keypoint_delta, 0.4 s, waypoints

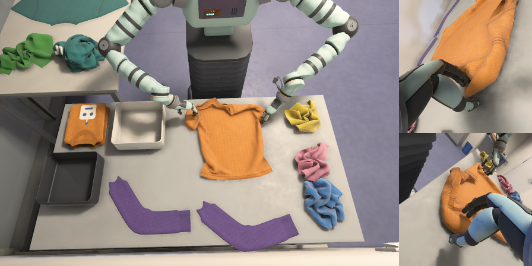R -88 1000 573, 0 100 1, 100 0 -6, 49, tips 12 8 104, 18 70 105, 3 70 105. L 294 1023 564, 0 100 0, 68 0 73, 37, tips 13 -15 104, 18 -63 105, 4 -64 105. Base. Camera 1797, -3 91 42, 100 3 0

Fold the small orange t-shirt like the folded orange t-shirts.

R501520500503500500493500500t500500500i500500500m500501500 L499504500505500504499500496t500500500i500499500m500500500 B500500500
